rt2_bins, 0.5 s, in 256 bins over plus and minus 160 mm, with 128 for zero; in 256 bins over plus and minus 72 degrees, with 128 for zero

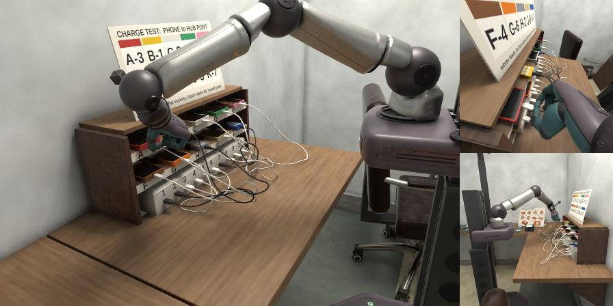R 598 290 187, 46 -12 -88, -26 -97 0, 0, tips 18 39 106, 20 50 107, 6 44 69, -9 40 61, -21 39 55. Base. Camera 112 922 479, 40 -84 -37, -91 -41 -5

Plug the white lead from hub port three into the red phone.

0 135 125 128 128 128 128 255 128 128 128 128 127 127 128 128 124 128 128 126 128 129 126 128 128 128
